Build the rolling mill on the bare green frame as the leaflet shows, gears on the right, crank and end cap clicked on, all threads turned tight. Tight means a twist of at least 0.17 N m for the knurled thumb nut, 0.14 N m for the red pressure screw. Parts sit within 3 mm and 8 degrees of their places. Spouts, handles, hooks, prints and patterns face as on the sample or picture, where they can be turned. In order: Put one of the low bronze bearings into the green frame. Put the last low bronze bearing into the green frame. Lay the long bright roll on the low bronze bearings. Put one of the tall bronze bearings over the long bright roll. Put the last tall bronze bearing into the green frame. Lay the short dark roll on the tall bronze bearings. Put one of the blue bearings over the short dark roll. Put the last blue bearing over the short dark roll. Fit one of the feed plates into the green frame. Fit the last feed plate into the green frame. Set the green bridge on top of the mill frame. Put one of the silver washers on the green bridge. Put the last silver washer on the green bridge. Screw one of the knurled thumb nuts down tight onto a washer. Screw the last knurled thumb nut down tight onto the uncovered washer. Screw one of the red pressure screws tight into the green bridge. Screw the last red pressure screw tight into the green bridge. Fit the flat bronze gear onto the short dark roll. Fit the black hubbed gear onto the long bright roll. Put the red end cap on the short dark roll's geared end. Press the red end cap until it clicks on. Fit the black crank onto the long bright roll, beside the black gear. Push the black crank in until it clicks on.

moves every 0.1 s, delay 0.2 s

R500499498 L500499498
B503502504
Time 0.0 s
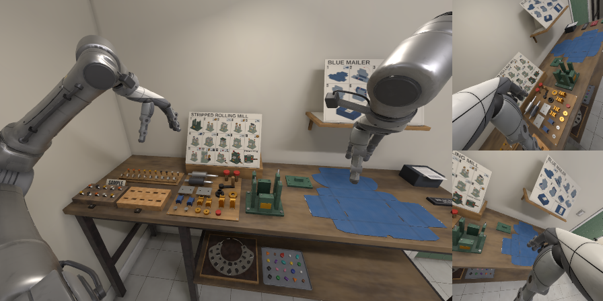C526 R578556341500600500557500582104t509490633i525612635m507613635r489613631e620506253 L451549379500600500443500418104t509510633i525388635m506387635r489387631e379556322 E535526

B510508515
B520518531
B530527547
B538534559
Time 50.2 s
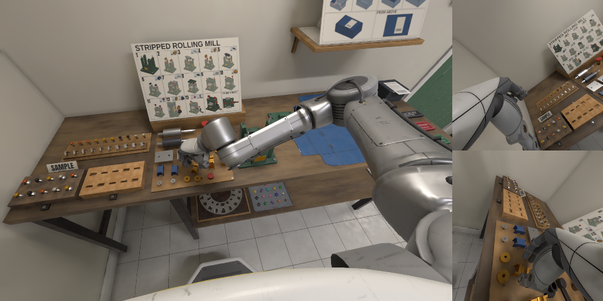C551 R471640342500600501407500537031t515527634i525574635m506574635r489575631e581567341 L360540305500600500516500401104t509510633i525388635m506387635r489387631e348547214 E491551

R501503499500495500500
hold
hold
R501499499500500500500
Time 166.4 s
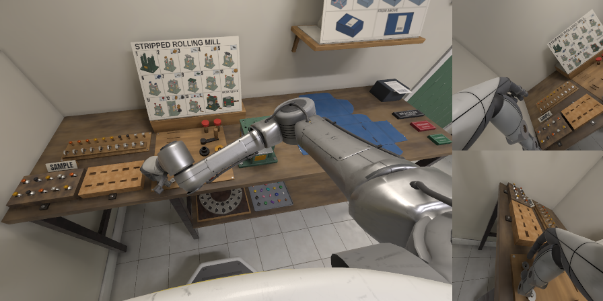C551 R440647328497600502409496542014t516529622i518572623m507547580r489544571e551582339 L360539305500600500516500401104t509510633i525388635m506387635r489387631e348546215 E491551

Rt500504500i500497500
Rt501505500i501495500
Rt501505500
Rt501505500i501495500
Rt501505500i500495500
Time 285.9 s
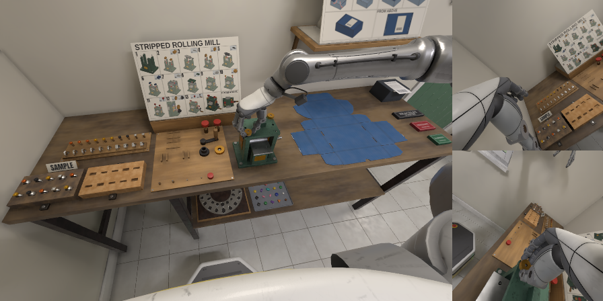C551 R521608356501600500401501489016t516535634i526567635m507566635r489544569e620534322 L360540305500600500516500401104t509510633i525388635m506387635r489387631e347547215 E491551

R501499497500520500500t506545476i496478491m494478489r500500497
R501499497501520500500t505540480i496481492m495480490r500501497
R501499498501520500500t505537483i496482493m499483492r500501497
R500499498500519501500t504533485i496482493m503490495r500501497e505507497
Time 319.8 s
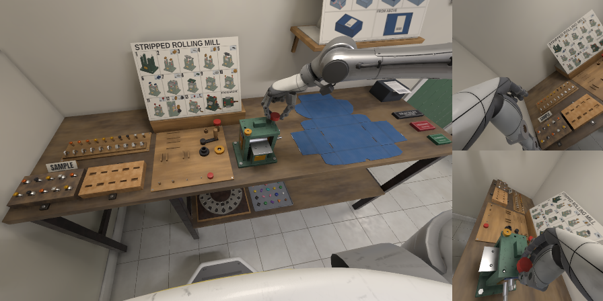C551 R545601369501600499410501543025t515530634i526572636m506570635r489545561e633529307 L360540305500600500516500401104t509510633i525388635m506387635r489387631e347547215 E491551

R500499499501549500500t502524493
R499499499501555500500t502523493e490515519
R499499499501557500500t501524492
R500499500501557500500t501524492e470510537
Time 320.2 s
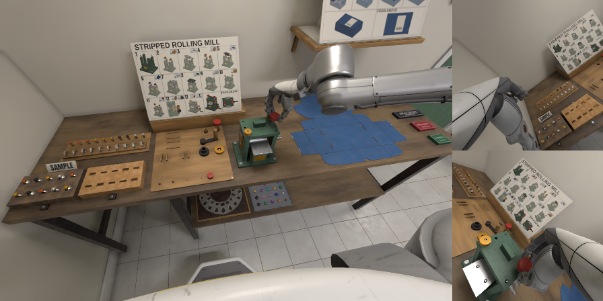C551 R545601369500600499454501589025t515529634i526571636m506570635r489547561e635532305 L360540305500600500516500401104t509510633i525388635m506387635r489387631e347547215 E491551

R500499500500558499500t501524493
R500499500500548499500t501517496i498491498m500494498
R500499500500509498500t500505499i500498500m500498500
R500499500500468499500t500501500i500501500m500501500e518496481
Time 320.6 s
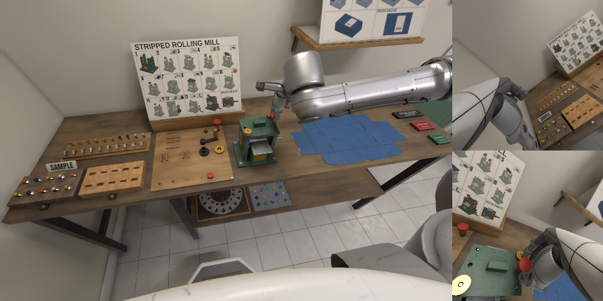C551 R545601369499600500532500595025t515529634i526571635m506570635r489547561e625537318 L360539305500600500516500401104t509510633i525388635m506387635r489387631e347547216 E491551

R501499499500447499500t500500499
R502499498500442500500i500502500m500501500
R501499499500442500500t500500499m500501500e524487468
R501499499500443500500t500497500i500504500m500503500
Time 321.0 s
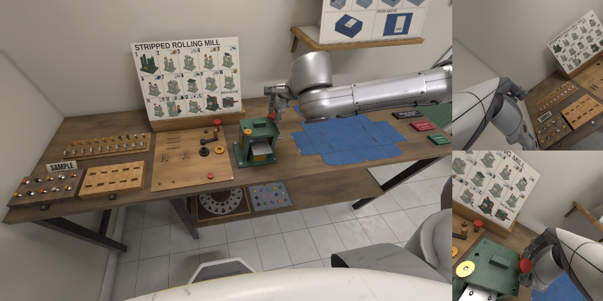C551 R545601369500600500492500600029t515527634i526572636m506572635r489547561e629536314 L360540305500600500516500401104t509510633i525388635m506387635r489387631e347547215 E491551

R501499500500449501500t499496500i500505499m500505499r500499503e503479489
R502499501500455501500i500503499m501504499r500499506
R502498501500458501500t500499500i500501500m501502500r500499506
R501499500500459501500r500499506
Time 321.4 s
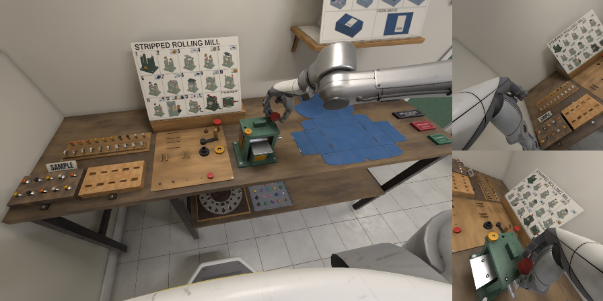C551 R545601369501600499426501567036t514524634i526577635m506577635r489546562e635529305 L360539305500600500516500401104t509510633i525388635m506387635r489387631e347547215 E491551

R499498499500459501500r500498505e490515518
R499499499499455500500
R500499498499449500500
R500499498499444500500t500503500i500496500m500497500r500500501
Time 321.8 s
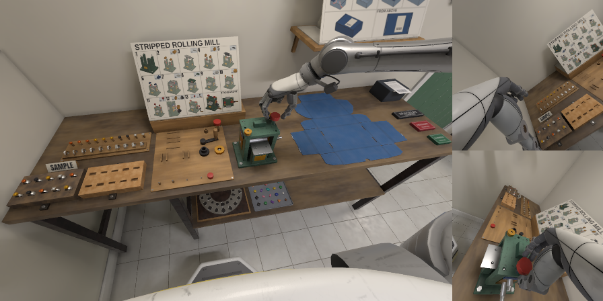C551 R545601369501600501401500515038t514524634i526577635m507578635r489544570e632528308 L360540305500600500516500401104t509510633i525388635m506387635r489387631e347547215 E491551

R499499498499442500500t501504500i500495500m500495500
R500499498499442499500i500495500m500495500e458515539
R500499498499442499500t500503500i500495500m500495500
R500499498499442498500t500503501i500499500m500498500e455509532
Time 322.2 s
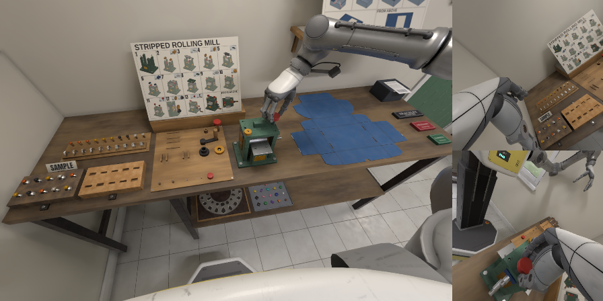C551 R545601369499600502419500442031t515527634i526574636m507574635r489543571e623537320 L360540305500600500516500401104t509510633i525388635m506387635r489387631e347547215 E491551

R501499498499442498500t500499500i499498499
R501499499499466498500t500508498i499495498m500496498r500500498
R501499499499509499500t501517495i499490498m500492497r500500497e501498499
R502499498500542499500t502522493i498488497m499490496r500500497
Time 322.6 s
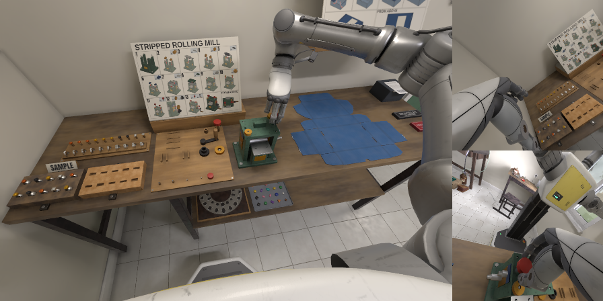C551 R545601369499600501484500401029t515527634i526573635m507572635r489543571e607541332 L360540305500600500516500401104t509510633i525388635m506387635r489387631e348547215 E491551

R503499498500555500500t502521494i498488497r500500497
R503499498500558500500t502522494i498488497m500491497r500500497e539491471
R502499498500558500500t502522494m500491497r500500497
R502499498500558501500t502522494r500500497
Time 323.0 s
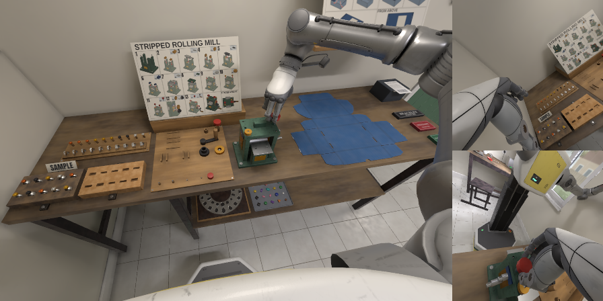C551 R545601369500600501434501425025t515529634i526571635m506570634r489544567e613539328 L360540304500600500516500401104t509510633i525388635m506387635r489387631e347547215 E491551

R502500498500558501500t501522494r500501497e533483464
R502500498500555501500t501522493r500501497
R502500498501549501500t501522493r500501497
R501500498501544501500t501522493i498487496r500501498
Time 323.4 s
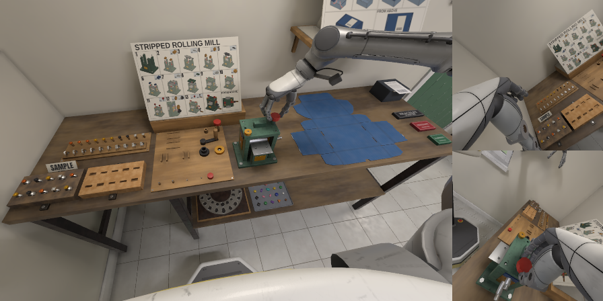C551 R545601369501600500400501496025t515529634i526571636m506570635r489544563e628533314 L360540305500600500516500401104t509510633i525388635m506387635r489387631e347548215 E491551

R501500498501543501500t501521493
R500500497500542501500t501521493r500502499
R500500497500544501500t501521493
R500500498501549500500t501522494
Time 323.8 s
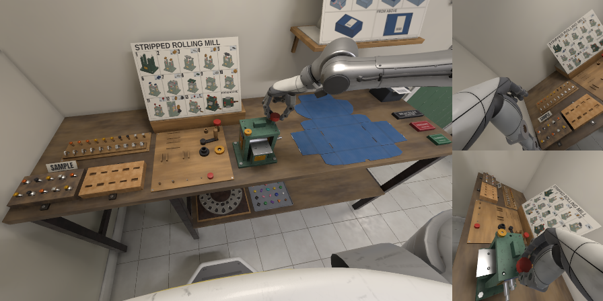C551 R545601369501600500417501556025t515529634i526571636m506570635r489545561e635529305 L360540305500600500516500401104t509510633i525388635m506387635r489387631e347547215 E491551

R499499498501555500500t501521494
R499499498501558500500t501522494
R499499499501558500500t501522494
R499499499501558499500t501522493e461511543
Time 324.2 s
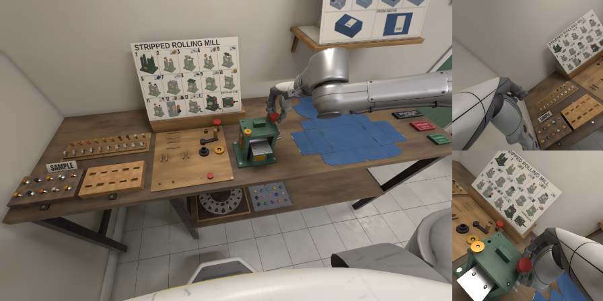C551 R545601369500600499473501596025t515529634i526571636m506570635r489547560e634535307 L360540305500600500516500401104t509510633i525388635m506387635r489387631e347547215 E491551

R499499499501553499500t501522493m500492497
R499499499501533498500t501522493i498488497
R499499500500513499500t501522493
R500499500500503499500t501522493
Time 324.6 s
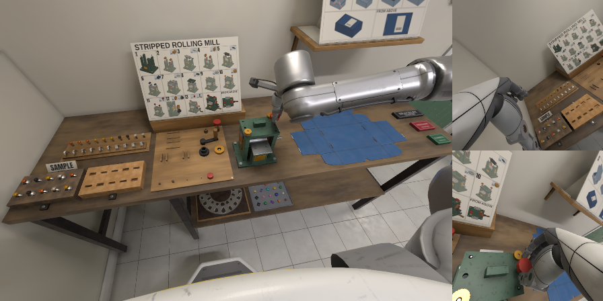C551 R545601369499600500546500589025t515529634i526571635m506569635r489547560e622539321 L360540305500600500516500401104t509510633i525388635m506387635r489387631e347547215 E491551

Rt501522493
Rt500522493i498488496
R499499500500495500500t500516496i499491498m500494498
R499499500500476500500t500505499i500498499m500498499e518497485
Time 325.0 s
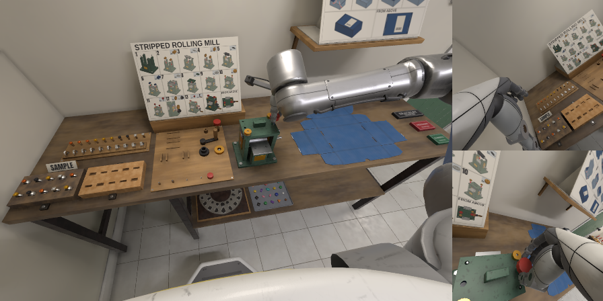C551 R545601369500600500550500587025t515529634i526571636m506569635r489547560e618540324 L360540305500600500516500401104t509510633i525388635m506387635r489387631e347547215 E491551

R499499500500455500500t500499500i500501500m500501500
R500499500500444501500e537490461
R501499499500443501500i500501500m500501500
R501499499501443501500t500500499i500501500
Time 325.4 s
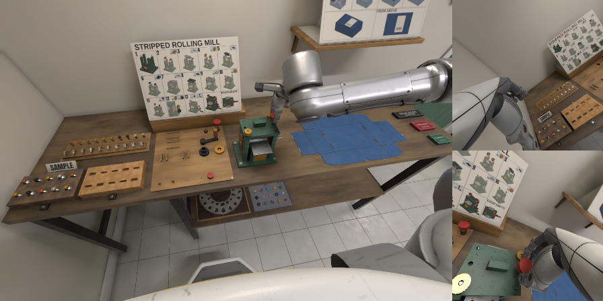C551 R545601369501600499511501599029t515527634i526572636m506571635r489547560e625539318 L360540305500600500516500401104t509510633i525388635m506387635r489387631e347547215 E491551

R501499499501444501500t500498500i500504500m500503500e516483476
R502499500500449501500t499496500i500505500m500505500r500498504
R501498500500454501500m501506500r500499505
R501499500500457501500t500499500m501503500r500499506
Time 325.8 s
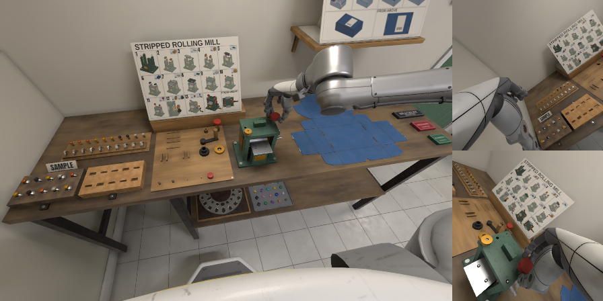C551 R545601369502600500437501578033t514525634i526575636m506574635r489547560e635533306 L360539305500600500516500401104t509510633i525388635m506387635r489387631e347547215 E491551

R501499500500458501500r500499506
R500499499499458500500t500501500i499500500m500499500e488512519
R499498498499453500500r500498504
R500499497498447500500i500498500
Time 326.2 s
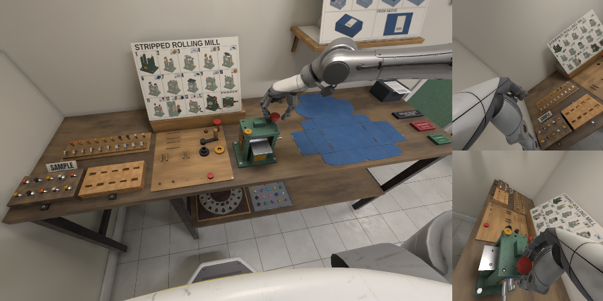C551 R545601369501600501404500528038t514524634i526578636m507578635r489545568e634528306 L360540305500600500516500401104t509510633i525388635m506387635r489387631e347547215 E491551

R499498498498443500500t501503500i500495500m500496500
R499499498498442499500t501504500i500494500m500495500
R500499498499442499500t501504500i500494500m500495500e457515539
R501500497499442499500t501503501i500499500m500495500
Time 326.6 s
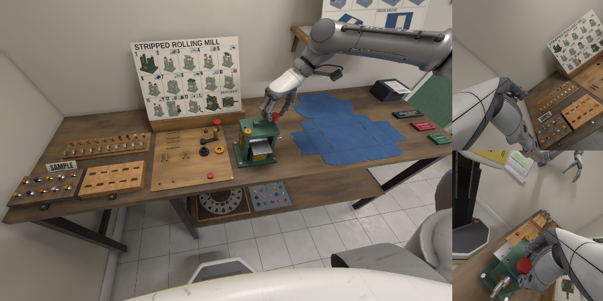C551 R545601369499600501410500456033t514525634i526574636m507575635r489543571e625536317 L360539305500600500516500401104t509510633i525388635m506387635r489387631e347547215 E491551

R501500497499442498500t500500501m500495500
R501500498499443498500t500505499i499494499m500497499e457502526
R501499499499474498500t501515495i499490497m500495497r500500497e476490513
R502499499499517498500t502523492i499487496m500492496
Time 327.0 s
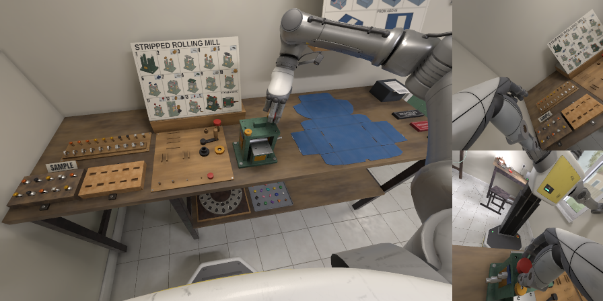C551 R545601369498600501460500408029t515527635i526573636m507571636r489543571e610542330 L360540305500600500516500401104t509510633i525388635m506387635r489387631e347547215 E491551

R503499499500547499500t502522493r500500497
R504498498500556499500t501520494r500500497
R503498498500558500500t502521494r500500497
R502499498500558500500t502521494r500500497e539488466
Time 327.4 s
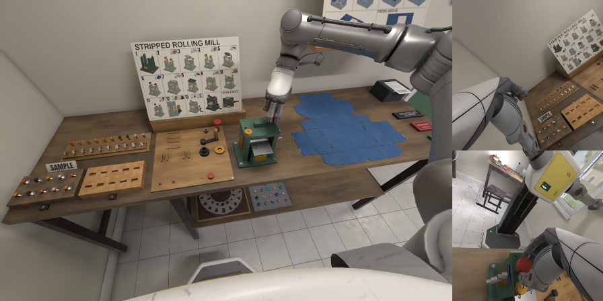C551 R545601369500600501447501415025t515529634i527571635m507570634r489543568e610539330 L360540304500600500516500401104t509510633i525388635m506387635r489387631e348547215 E491551

R502498498500558501500t502521494r500501497
R502499498500558501500t502522494r500501497
R502499498500554501500t502522494r500501497e524481469
R502499497500548501500t502521494r500501498
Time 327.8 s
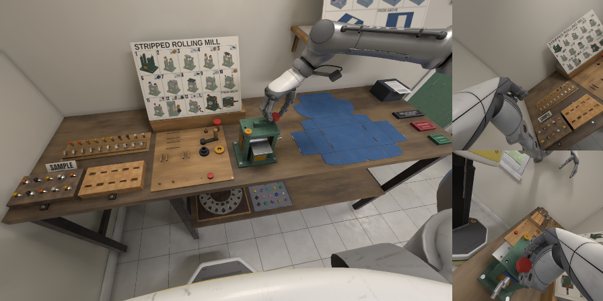C551 R545601369501600500402501480025t515529634i527571635m507570634r489544564e625534317 L360539304500600500516500401104t509510633i525388635m506387635r489387631e347547215 E491551

R501499497501544500500t502521493i497487496
R500499497501543500500t502521493r500502499
R500499497501543501500t502521493e505502493
R500499497500545501500t502521493
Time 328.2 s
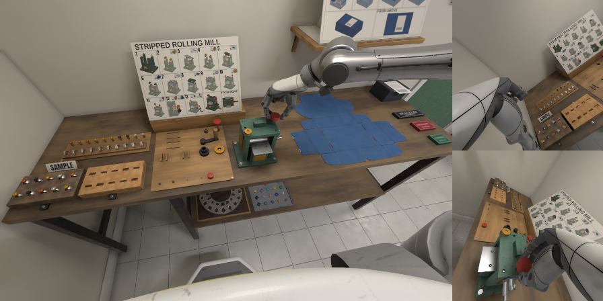C551 R545601369501600500411501545025t515529634i526572635m507570634r489545561e633528306 L360540305500600500516500401104t509510633i525388635m506387635r489387631e347547215 E491551

R499499497501550500500t502521494
R499499498501555500500t502520494
R498498498501558500500t502521494
R498498499501559500500t502521493
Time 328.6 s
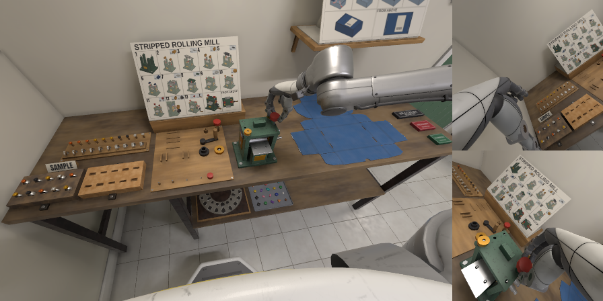C551 R545601369501600499457501590025t515529634i526572635m507570634r489546561e635530305 L360539305500600500516500401104t509510633i525388635m506387635r489387631e347547215 E491551

R498499499501558500500t502521493e459507543
R499498500501541499500t501513497i499492498m500496499
R499498500501500499500t500502500i500499500m500499500
R499498500501463499500t500501500i500501500m500501500
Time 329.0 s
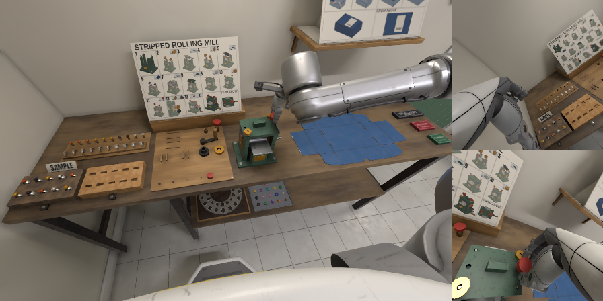C551 R545602369499600499526501596025t515529634i526571635m507570634r489546561e624535319 L360539305500600500516500401104t509510633i525388635m506387635r489387631e347547215 E491551

R500498499501446500500t500501500i500502500m500501500
R501499499500443500500t500500499i500502500m500501500e531491464
R501499499500444500500i500502500
R500499499500446501500t499497500i500504500m500503500
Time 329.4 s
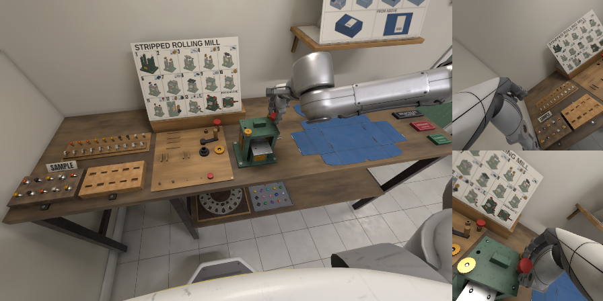C551 R545602369501600500487500599029t515527634i526573635m507572635r489546561e629535313 L360540305500600500516500401104t509510633i525388635m506387635r489387631e347547215 E491551

R500499499500452501500m500503499e503480490
R501498500500458502500m500503499
R502498501500461501500m500502500r500498504
R502499500500461500500r500499506
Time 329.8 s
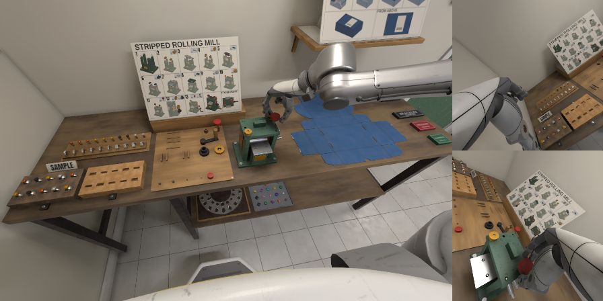C551 R545602369501600500424501566035t514524634i526577635m507575634r489546561e635529305 L360540305500600500516500401104t509510633i525388635m506387635r489387631e347547215 E491551

R500499499500461500500i499500500m500501501r500499506e490512517
R499499498499457500500r500499506
R500499498498450500500
R500499498499444500500t500503500i500497500m500497500r500499503
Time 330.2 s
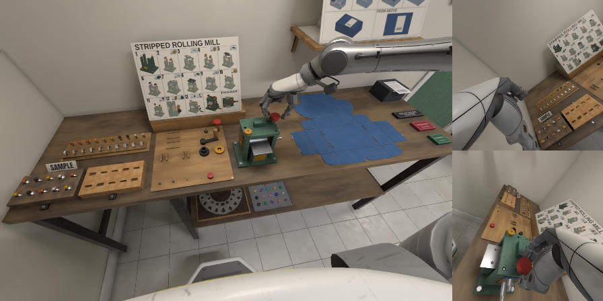C551 R545601369500600501401500517037t514524634i526577635m507577635r489545567e632526308 L360540305500600500516500401104t509510633i525388635m506387635r489387631e347547215 E491551

R500500498499442499500t501505500i500495500m500495500
R500500497499442499500i500495500m500495500r500500501e460518538
R500499498499442498500t501504500i500495500m500495500
R501499498499442498500t500499500i500500499m500495500e455510533
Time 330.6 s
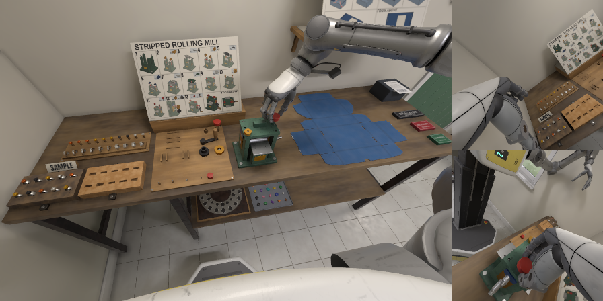C551 R545601369499600502417500444030t515527634i525574636m507574635r489543571e623535320 L360540305500600500516500401104t509510633i525388635m506387635r489387631e347547215 E491551

R501499498499442498500t500504499i500497499m500498499
R501499498499462498500t501513497i499493498m500496498r500500498
R502500499500504498500t502522494i499489498m500492496r500500497e498499501
R503499499500540498500t502523493i498489497m500491496r500500497
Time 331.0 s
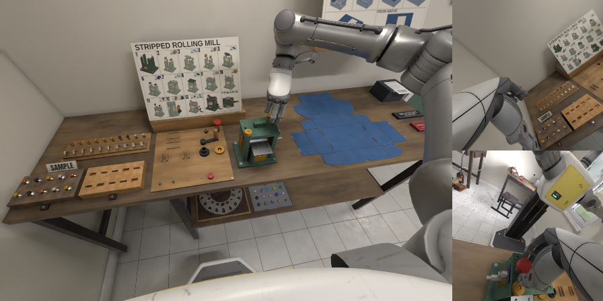C551 R545601369498600500482500402028t515527634i526572635m507571635r489544571e607540332 L360540305500600500516500401104t509510633i525388635m506387635r489387631e348548215 E491551

R503499498500555499500t502523493i498488497r500500497e534492477
R503499498500558500500t502522493r500500497
R502499498500558500500t502522493r500500497
R502499498500558501500t502523493r500500497e537485465
